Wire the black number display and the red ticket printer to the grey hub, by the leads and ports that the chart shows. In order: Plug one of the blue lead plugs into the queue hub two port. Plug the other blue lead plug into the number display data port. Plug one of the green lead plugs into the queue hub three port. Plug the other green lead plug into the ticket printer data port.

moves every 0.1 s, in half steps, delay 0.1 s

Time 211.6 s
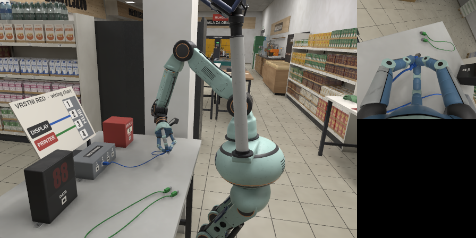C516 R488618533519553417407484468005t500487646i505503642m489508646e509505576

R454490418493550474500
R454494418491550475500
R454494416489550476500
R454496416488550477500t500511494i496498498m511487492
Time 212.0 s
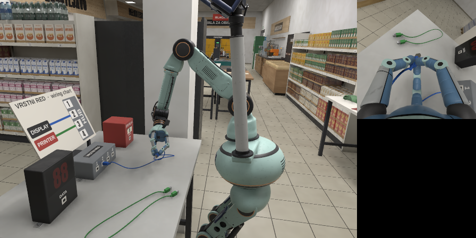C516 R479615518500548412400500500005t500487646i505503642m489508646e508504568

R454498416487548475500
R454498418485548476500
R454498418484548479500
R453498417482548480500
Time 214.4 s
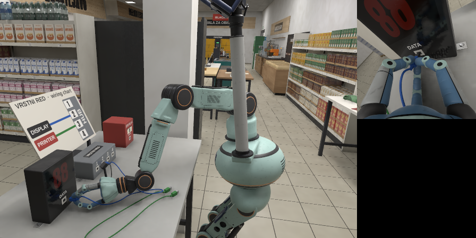C516 R412631452405516474502588547005t500488646i504503643m489509646e502548501

R498504501498500501500
R496508500495498503500
R493510499496496505500
R488506499496496505500
R488502499
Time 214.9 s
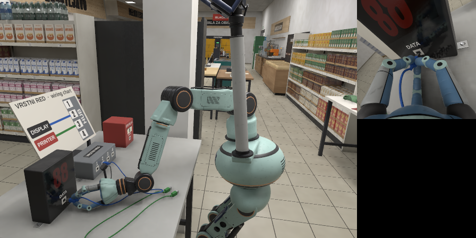C516 R411633452405514472500589545005t500488646i504503643m489509646e501550502

R491502500
R492500502
R492500502
R494500501
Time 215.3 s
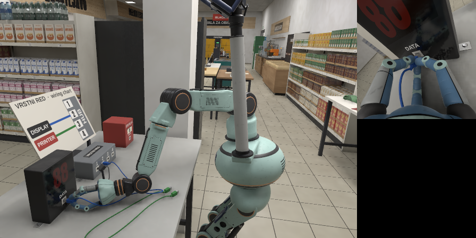C516 R408633452405512471498590544005t500488646i504503643m489509646e500552502

hold
hold
R496500500499500498500t500517491i486492490m521486486
R494502501499500494500t500522487i481489485m526483480
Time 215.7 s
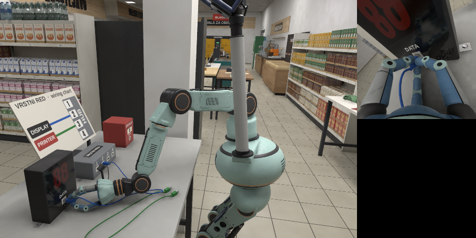C516 R408633452405512471498590544005t500488646i504502643m489509646e500552503

R489502501498500492500i481489484
R487504500499500494500m526482480
R484504500499500494500t500522487
R484504500
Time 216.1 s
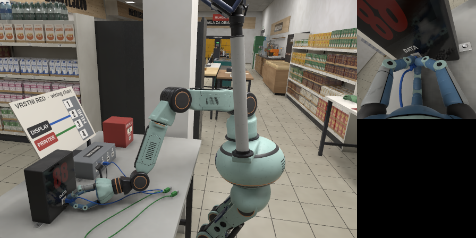C516 R407633452406516471502590543003t500489646i504502642m490509646e500551503

R479504500
R477504499
R474504498
R473504496
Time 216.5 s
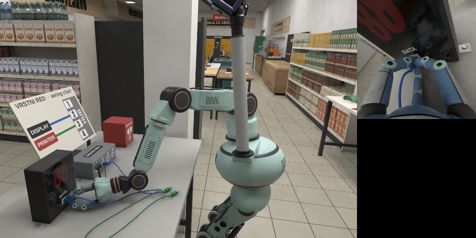C516 R406633453406517471503590543002t500489645i502502641m491510645e500551504

R475504495
Rt500518489i486491490m517480483
R483506493t500514493i490494494m513483488
Rt500494503i511506507m494494503
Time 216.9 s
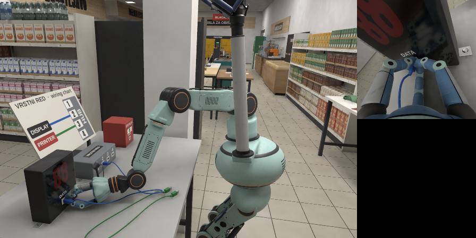C516 R404633453406517471503590543000t500492644i500501640m497511644e499552505

Rt500500501i504502503m499491499
R487506493t500499500i504502503m501495499
R496506493501502497500t500497501i504504502m496498500
R502504492503502496500t500493503i509507504m491501502
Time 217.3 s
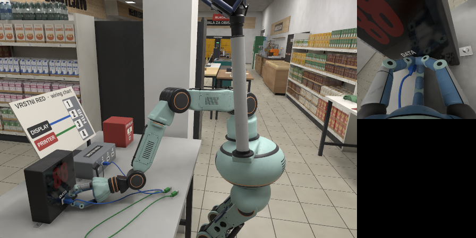C516 R404633453406517471503590543001t500491644i505501643m498512644e499552504

R502504492503502496500t500492503i511508504m489502503
R503502494503504496500t500493502i510508504m488501503
R507500496503504496500i510508504m490499502
R512500498503502496500t500499500i509507503m494496501
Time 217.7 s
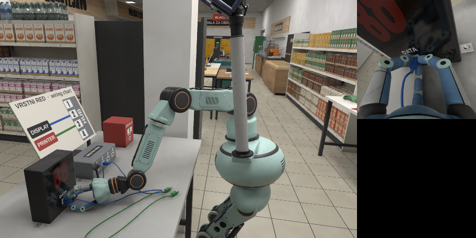C516 R405634452406520473506589544018t500482647i512507645m487513646e500551503

R520502498i508505503m498496500
R521500498i503501501
R520498496i498498500
R516500496i497497499
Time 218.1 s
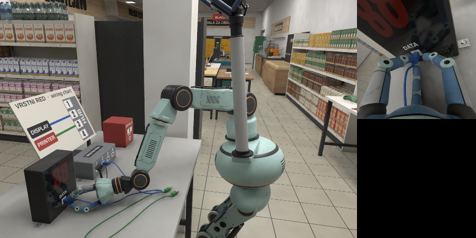C516 R409634451406521474508589545024t500481647i520512648m483509647e501549502

Ri497498499
hold
hold
R497500495t500505500i495497500m505498500
R493500492
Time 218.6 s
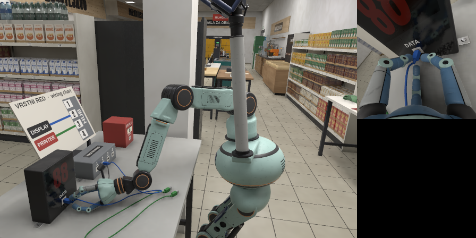C516 R410634451406521474508589545022t500481647i517509647m483509647e502548501

R494500494500502500500t500505500i495497500m505497500
Rt500506500i494497500m505497500
Rt500501500m505497500
Rt500503499i496498498m503498498
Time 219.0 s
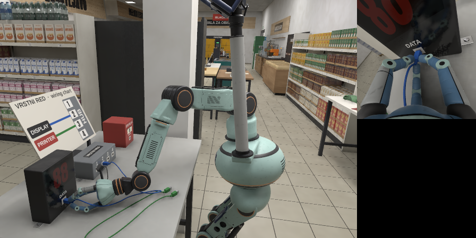C516 R409634450406521475508589545011t500487647i512507648m488507647e502549501

R498500501t500508496i490494494m510494494
R497498504t500510496i488493493m511493493
R496498505t500510495i487493493m512493493
R494500506t500510495i487492492m513492493
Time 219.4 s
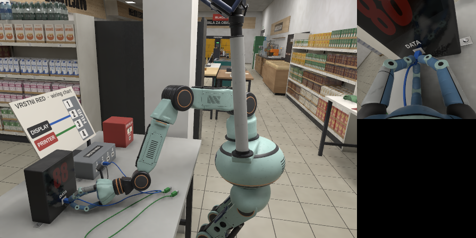C516 R409633450406521475508589545007t500489647i510506647m490506647e502549501

R491500505t500511495i486492492m514492492
R488500507t500512494i485491491m515491491
R485502506
R483502507
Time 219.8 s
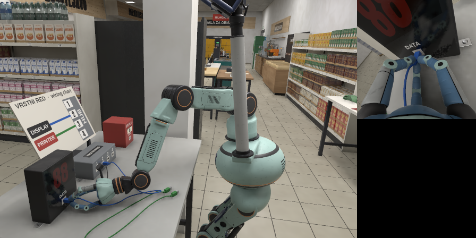C516 R409633451406521474508589545006t500489647i509506647m490506647e502548501

R483502507
R483502507
R483502507
hold
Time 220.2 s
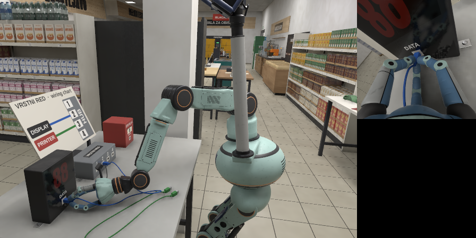C516 R408633451406521474507589545006t500489646i507506646m489507647e501549502

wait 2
R490500503
R496500502
R498500501
R500500500
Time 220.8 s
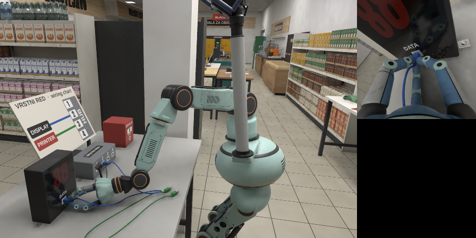C516 R408633451406521474508589545006t500489647i506505646m488507647e501548502

R501500502
hold
R500500500
hold
hold
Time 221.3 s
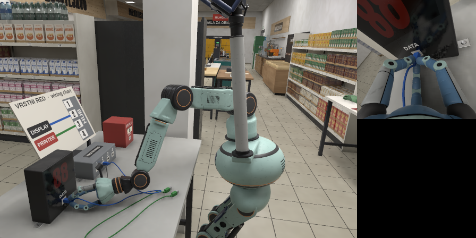C516 R408633451406521475508589545005t500489647i506505646m489507647e501548502

R504498503500498491500t500507496i494495495m511493493
R505496504500498484500t500497498i505501499m501499497
R511494508502498483500t500491500i512506501m494503499
R516492509505498488500t500490500i514508502m491504500
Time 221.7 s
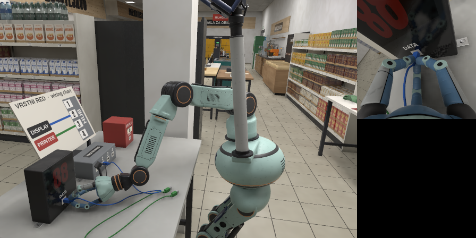C516 R409633452408528474514588545007t500487646i507504644m490507646e502545503

R520488512508496493500i509506502m491504501
R523488513511494499500t500497500i504502501m496502501
R524482514514494501500
R525478513519492501500t500501500
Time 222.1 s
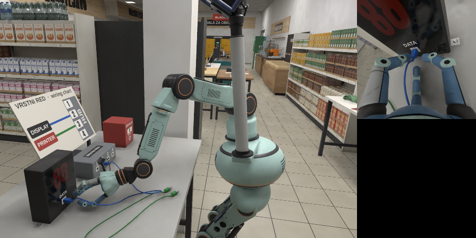C516 R414631455410533473515584552028t500478646i518511647m481511647e503538505

R525474516530486500500
R524470519539482497500
R521470525549478494500
R519470531559474491500
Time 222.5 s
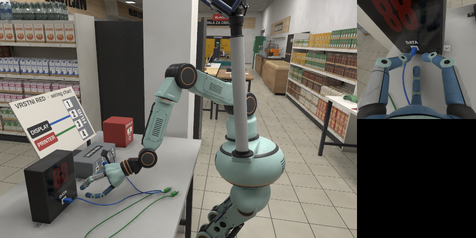C516 R419625458413541472509569572027t500479646i519510647m481511647e505528508

R519468526562464489500
R522464515562452489500
R528466505559444491500
R532466496553436494500
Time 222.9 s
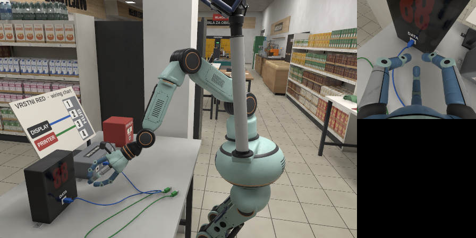C516 R424619463425559471486529595027t500479646i519510647m481511647e509514515

R536470492547432495500
R539474492543432495500
R538480498541432496500
R536486503540432499500
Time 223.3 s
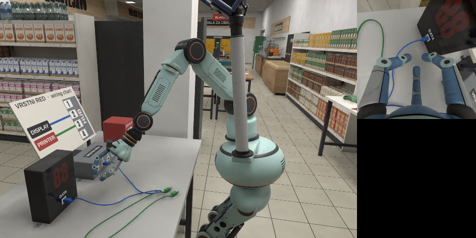C516 R433613462443573461442498581027t500479646i519510647m481511647e514505522

R534494516542432498500
R532498526546432498500
R530500534546430498500
R526502536544432497500
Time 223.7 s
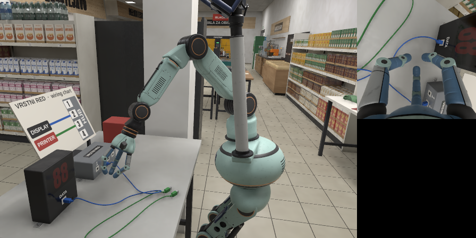C516 R442612466463586464410477538027t500479646i519510647m481511647e516501526

R527504533540428494500
R529504525534426491500
R536504517527420487500
R543504504518416483500
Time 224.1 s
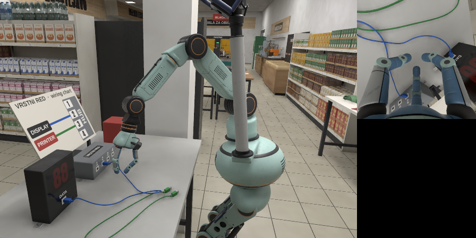C516 R448613472481595474404477487027t500479646i519510647m481511647e516500527

R547502495510414481500
R546500489503414480500
R545502494502414478500
R540506506504418478500
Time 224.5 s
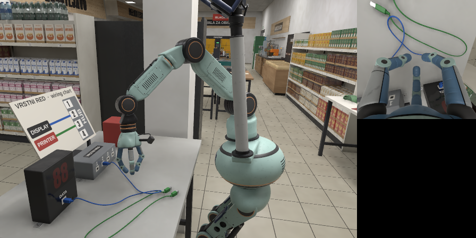C516 R460613472511598481435493424027t500479646i519510647m481511647e513504525

R537510514503418476500
R537512514500420475500
R536514512498422471500
R537516514496422468500
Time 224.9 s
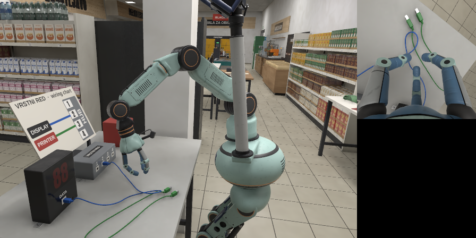C516 R469615475535594497490500401027t500479646i519510647m481511647e509511520

R534520513493426463500
R532524512491430462500
R529530512490436460500
R525534509491446462500
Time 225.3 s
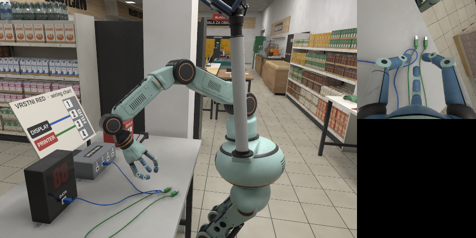C516 R476618479553583515537493408027t500479646i519510647m481511647e504524513

R520538507490454465500
R515538506490462469500
R509536504492470473500
R508534502494476476500
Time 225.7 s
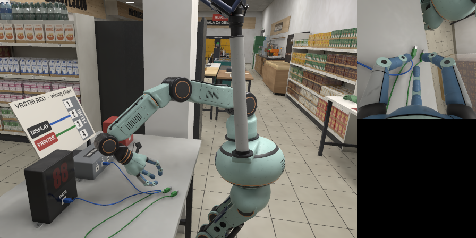C516 R481626481566568532564471429027t500479646i519510647m481511647e500541507

R505530502495482482500
R505524502496490488500
R504514503497496495500
hold
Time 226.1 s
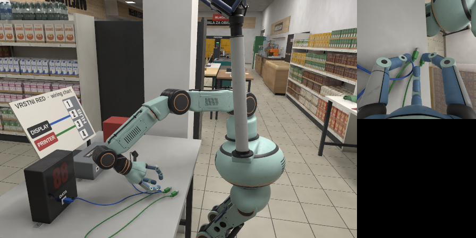C516 R482632481570561538568461438027t500479646i519510647m481511647e499553504

hold
hold
R513504500
R525506500500498500500
R532508501
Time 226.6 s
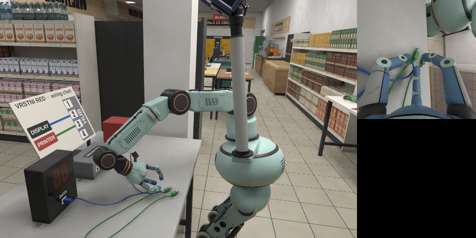C516 R483633482570561538568460438027t500479646i519510647m481511647e499553503

R531512503
R525520505
R517524507502498499500
R510524506
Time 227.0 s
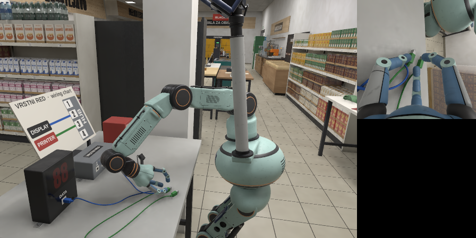C516 R490636482570561539568460439027t500479646i519510647m481511647e501548503

R506520503
R504512503
R501504502
hold
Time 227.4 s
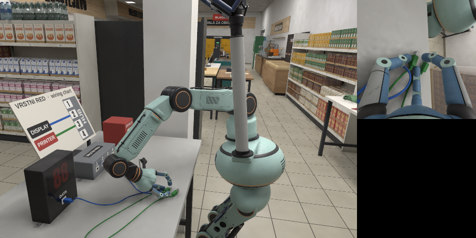C516 R491640483570560540569460439027t500479646i519510647m482512647e501550502

Rt500499501m500499500
Rt500503501i495498500m504496500
Rt500504501
Rt500505500i495497500m504496500
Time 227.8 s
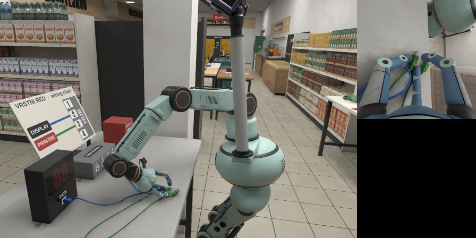C516 R491640483569560540569460439022t500481647i517510647m484511647e501550502

Rt500505500i495497500m505496500
Rt500506500i495497500m505496500
Rt500502499i498499499m502498499
Rt500507497i493496496m508494495
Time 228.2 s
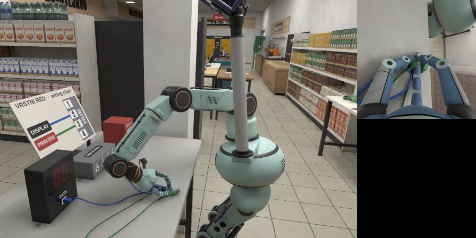C516 R491640483570560540569460439012t500486648i511506647m487509648e501550502

Rt500512494i487493493m515490491
Rt500515493i485491492m517488490
hold
R500502500t500511495i493495495m513489492
